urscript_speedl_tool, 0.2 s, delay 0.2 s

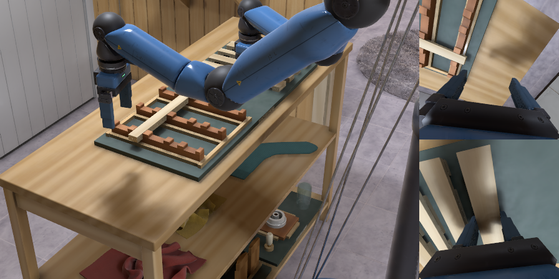R 118 968 1872, 0 100 0, -52 0 -86, 48. L -233 822 1399, 0 100 0, -30 0 -96, 94. Base. Camera 999, 0 54 84, 100 1 0

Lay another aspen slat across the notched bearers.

speedl(in_tool([-0.004, 0.051, -0.144, 0.01, 0.00, -0.26]), a=5) # right
rq_move(153) # right
speedl(in_tool([0.000, 0.000, 0.000, 0.00, 0.00, 0.00]), a=5) # left
rq_move(0) # left
set_base([0.000, 0.000, 0.00])
